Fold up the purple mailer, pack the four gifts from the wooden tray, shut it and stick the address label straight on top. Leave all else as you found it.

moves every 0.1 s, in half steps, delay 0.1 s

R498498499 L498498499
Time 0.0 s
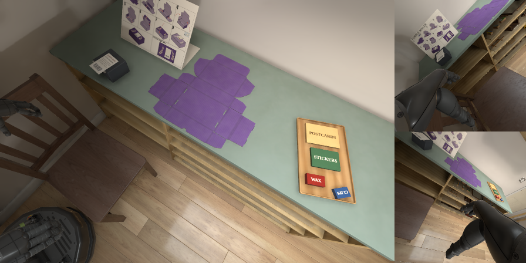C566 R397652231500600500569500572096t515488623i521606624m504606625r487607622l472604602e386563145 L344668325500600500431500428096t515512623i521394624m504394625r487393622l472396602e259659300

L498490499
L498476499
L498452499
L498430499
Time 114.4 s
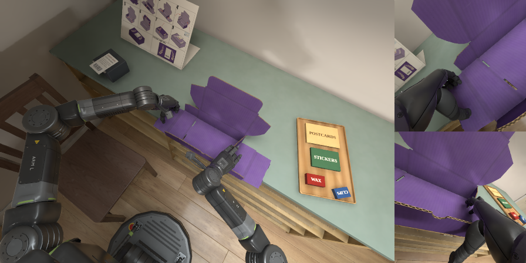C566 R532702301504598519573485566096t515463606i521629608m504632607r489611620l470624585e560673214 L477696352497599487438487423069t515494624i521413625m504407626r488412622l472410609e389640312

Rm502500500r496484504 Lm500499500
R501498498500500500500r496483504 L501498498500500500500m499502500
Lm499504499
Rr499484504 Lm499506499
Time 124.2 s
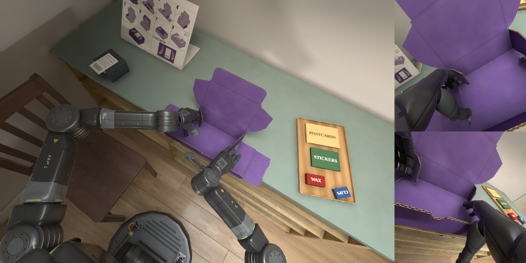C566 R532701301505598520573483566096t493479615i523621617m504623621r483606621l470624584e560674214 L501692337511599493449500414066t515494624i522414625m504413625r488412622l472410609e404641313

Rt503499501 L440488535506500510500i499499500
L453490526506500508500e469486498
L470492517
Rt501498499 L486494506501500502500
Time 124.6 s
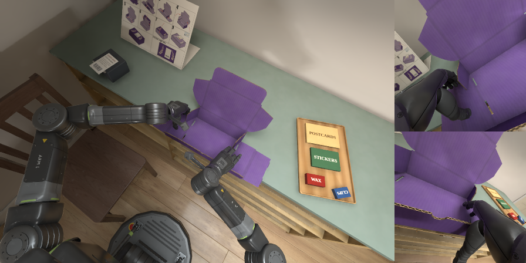C566 R532701301505598520573483566096t497479617i523621617m504624621r482607621l470624584e560674214 L490690344505600497449501414066t515494624i521413625m504413625r488412622l472410609e396640313

L498498501499500502500
hold
hold
L489498495502500499500t500499500i500501500m500501500r500501500
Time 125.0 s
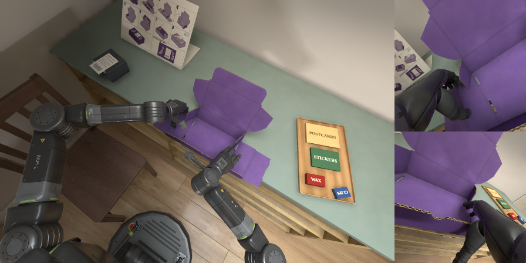C566 R532701301505598520573483566096t498478616i523621617m504624621r482606621l470624584e560674214 L489690345504600497449500414066t515494624i521413625m504413625r488412622l472410609e395639313

L475496493503500497500t500493500i500507500m500507500r500507500l500506500
Rt498500500 L455496491504500495500t500488500i500511500m500511500r500511500l500511500
Rt497501500 L441496490504500493500t501489500i500505500m500503500r500506500l500506500
Rt499499499 L430496484507500491500t500501500m500501500r500501500l500499500
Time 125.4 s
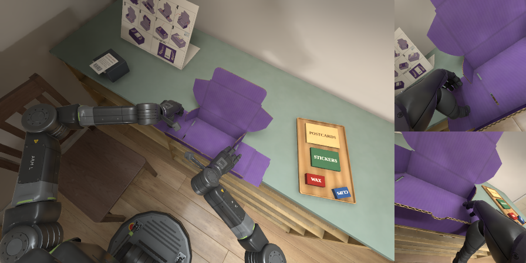C566 R532701301505598520573483566096t497480617i523621617m504624622r482606621l470624584e560674214 L482690344507600500449503414049t515485624i521421625m504421625r488421622l473419609e389639312

Rt501497499m500499501 L425496479507500490500t500499500i500503500m500503500r500503500l500502500
Rm501499501 L431498464507502490500t501488498i500508499m500505499r500503500
L435500451508502492500t500499500i500502500m500502500r500502500l500500499
L446504433510500493500t500493499i500504500m500503500r500501500l500501500
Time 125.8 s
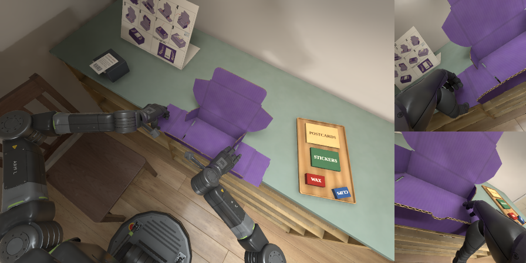C566 R532701301505598520573483566096t497480617i523621617m504623622r482607621l470624584e560674214 L468689339514599505449512415038t516478624i521426625m504424625r488423622l473421609e371641307

Rm500500499 L453506424510500494500t499504501i500498501m500501501e441504467
L471510425508500494500i500499500
L491510435505500495500m500499500
L518514449502500499500t500502500
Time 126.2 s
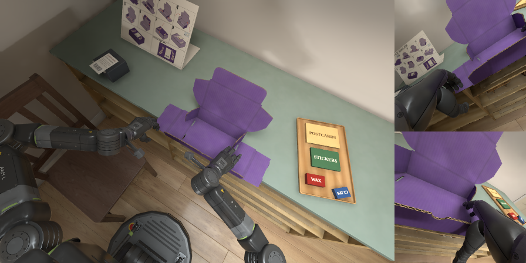C566 R531701301505598520573483566096t497479616i523621617m504623622r482607621l470624584e560674214 L460691325519597512450520416041t515481625i521425625m504425626r488424622l473422609e359643300

L537512463
L549512482
L550510500498500501500
L548506520497500503500e551496525
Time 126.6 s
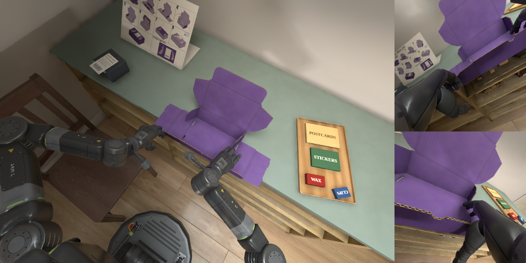C566 R532701301505598520573483566096t497478616i523621617m504623621r482607621l470624584e560674214 L467694319519597512450521416043t515482624i521425625m504424625r488424622l473422609e365645304

L547504532495500505500
Rm500501501 L548498534493502504500
L552496531490500506500
L555490520490500507500
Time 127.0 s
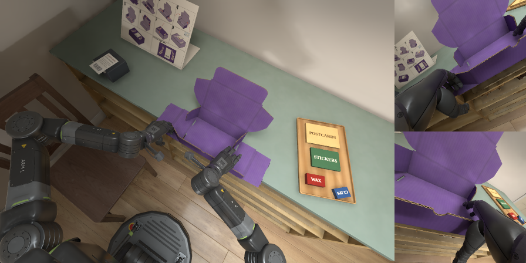C566 R532701301505598520573483566096t497478616i523621617m504624622r482607621l470624584e560674214 L476695325517598508449515415043t515482624i521425625m504424625r488424622l473422609e375644308

Rm500499500 L559488504490500507500
Rm500498500 L559488490490500506500i501499500e567484515
L556490478493500504500
L553490475495500503500
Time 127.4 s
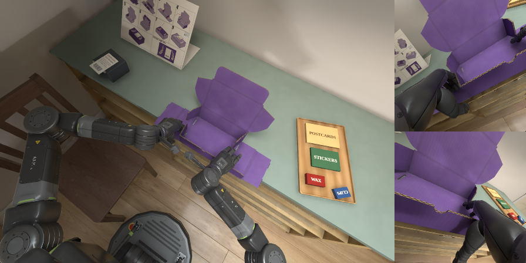C566 R532701301505598520573483566096t497478616i523621617m504623622r482607621l470624584e560674214 L487693325512599500449506414043t515482624i521425625m504424625r488424622l473422609e388642312

Rm500501500 L547494474
L533494480499502502500
L513496491
L480494511500500500500
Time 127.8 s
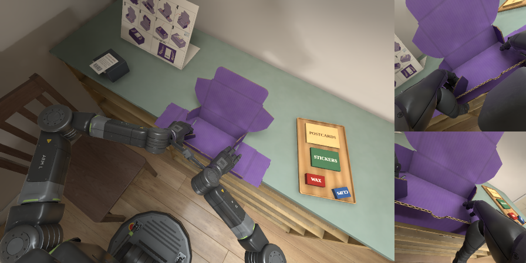C566 R532701301505598520573483566096t497478616i523621617m504623622r482607621l470624584e560674214 L495692321510599498448504414043t515482624i521424625m504424625r488424622l473422609e398641313

Rm501501499 L451494528
L433494537
L428496540e427494488
Rm501500499 L443496534
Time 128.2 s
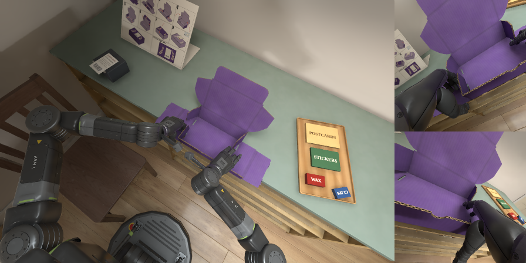C566 R532701301505598520573483566096t497478616i523621617m504624621r482607621l470624584e560674214 L486691327511599498449504414043t515482624i522424625m504424625r488424622l473422609e390642312

L462496523
Rm501499500 L483496510
Rm500499501
Rm499499502
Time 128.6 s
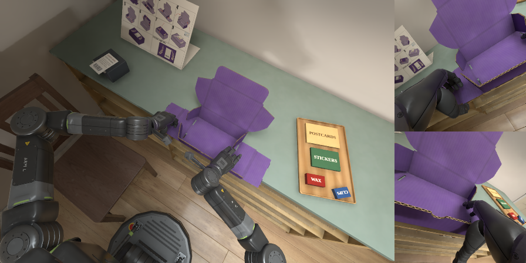C566 R532701301505598520573483566096t497478616i523621617m505623621r482608621l470624584e560674214 L479691331511599498449504414043t515482624i522424625m504424625r488424622l473422609e381641310

Rm499500501
hold
Rt504502502i499497502m500496501r502495501l500499502 Lt500501500r500499500l500499500
Rt517503503i498491503m500494499r506507497l501492509 L500492500500502500500t500506500i499494500m500494500r500494500l500494500
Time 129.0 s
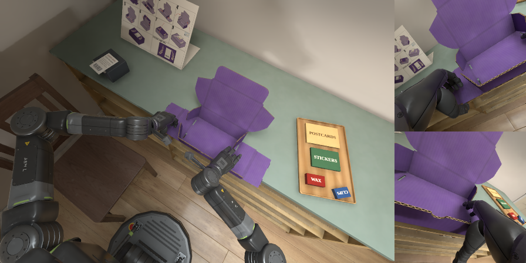C566 R532701301505598520573483566096t498478616i523621617m504623622r482608621l470624584e560674214 L479691331511599498449504414043t515482624i522424625m504424625r488424622l473422609e381641310

R501506496t517498500i498501498m500498495r507513492l502493508 L501484502500504500500t500512500i499489500m500488500r500488500l500489500
R501498498t510491495i499509492m500508491r506515489l501499501 L500468506500508500500t500516500i500485500m500484500r500484500l500489499
R501486498t502485488i500514488m500510488r503519483l499507492 L501452511500512500500i500489500l500493498
R501474498t500486488m500510490r499512490 L503444511500516500500l500495498
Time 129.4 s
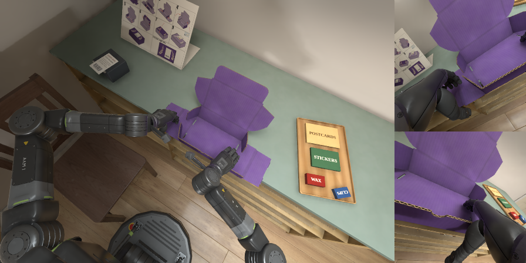C566 R532702301503598519574485566096t514473615i521623613m504623616r489622611l471619591e560674214 L479687332511599498445504416071t515496625i521410625m504410626r488409622l473409609e381640310

R499468496t501494493m500505494r498506496 L507450510501522502500
R499460498 L514462508501528502500
R499456498 L523474506503534503500l499497499
R499450496 L527482506503538503500e519492505
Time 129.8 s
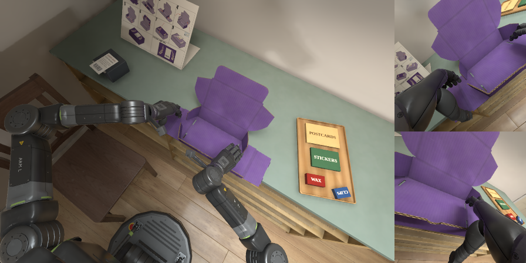C566 R532695301503598519574485566096t515464606i521629607m504630608r488631604l469625583e560672215 L481678335509600497432504427078t515500624i521407625m504407625r488406622l473407608e380637310

R502446494499498502500e506470508 L531486502503538503500e526492505
R509448496499494504500 L529488502503538503500
R519452499498488506500 L531488502505540504500
R533464501497480510500 L528490504505540505500
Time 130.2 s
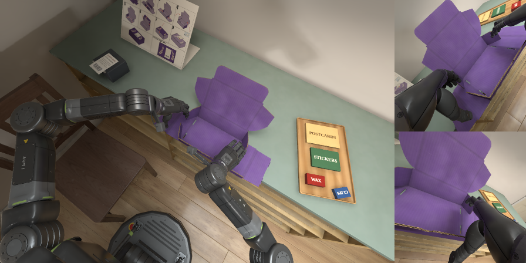C566 R532685301501598518572487568096t515464606i521630607m504630608r487631604l469625583e561666216 L486675336506600497415503448078t515500624i521407625m504407625r488406622l472405607e385635311

R545466502496474513500 L531490502505540505500
R551470504495472517500 L531488500503538503500
R551472504495470517500 L531490500503538503500
R551472504495468517500 L532492498503540503500
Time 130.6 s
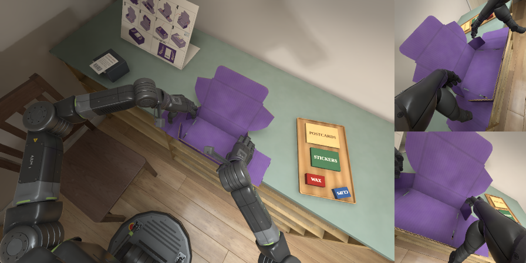C566 R541679302488598514559496580096t515464606i521630607m504630608r487631604l469625583e566663211 L493674337502600499404501473078t515500624i521407625m504407625r488406622l472405607e392636312

R551472504495468517500 L533496493503540503500
R546480500495472517500 L537502487502540501500e551504502
R538490496496474515500 L540504484502540501500
R527498493496478513500 L541506480500540500500
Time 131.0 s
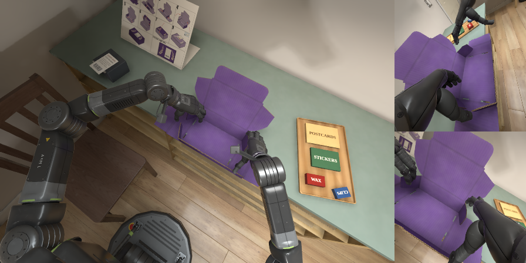C566 R550675302474596506541506591096t515464606i521630607m504630608r487631604l469625583e569660207 L500674336500600500400500501078t515500624i521407625m504407625r488406622l472405607e402637313

R517504492497484512500 L541506478500538500500
R508502494498490508500 L541508480500538500500
R503500497 L540508482500540500500
L536516483500536500500
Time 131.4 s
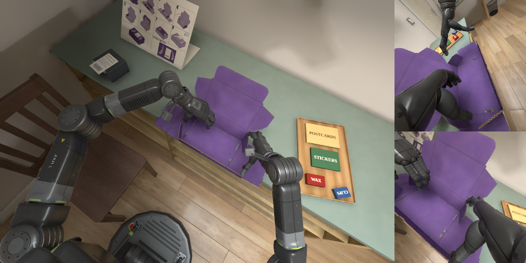C566 R553675301467594500530510595096t515464606i521630607m504630608r487631604l469625583e569660206 L508676332500600500404500528078t515500624i521407625m504407625r488406622l472405607e414639312

L527530485502528501500
L517550490502518501500
L507568496500510500500
L502576499e507536498
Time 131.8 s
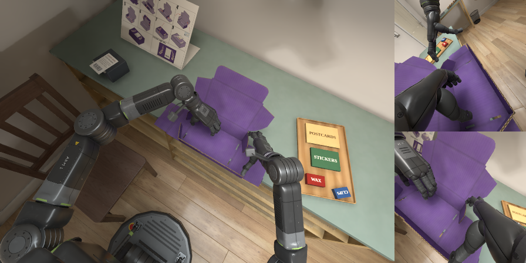C566 R553675301467594500530510595096t515464606i521630607m504630608r487631604l469625583e569660206 L514683330499600501411499545078t515500624i521407625m504407625r488406622l472405607e424643310

L499572498e501534498
L498556499e501528498
L496538499e501520496
L499526498
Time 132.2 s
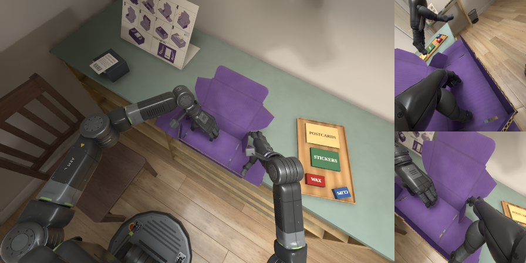C566 R553675301467594501530510595096t515464606i521630607m504630608r487631604l469625583e569660206 L514697330499600500411499546078t515500624i521407625m504407625r488406622l472405607e425649310

L499516498
L496520499
L496522501
hold
